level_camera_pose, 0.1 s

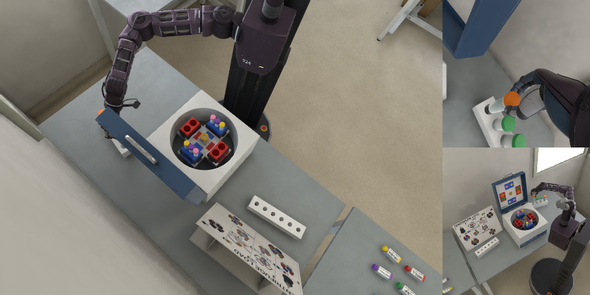R -321 1009 470, 0 100 0, -44 1 -90, 27, tips 13 18 104, 20 57 105, 5 57 105, -8 35 47, -18 35 42. Base. Camera 1932, 9 92 38, 100 -10 0
R420752368500600500456501410027t500500500i500500500m500500500r500500500l500500500 B500500500

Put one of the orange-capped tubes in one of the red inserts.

R421750368500600500457500410012t502518496i499491498m500491497
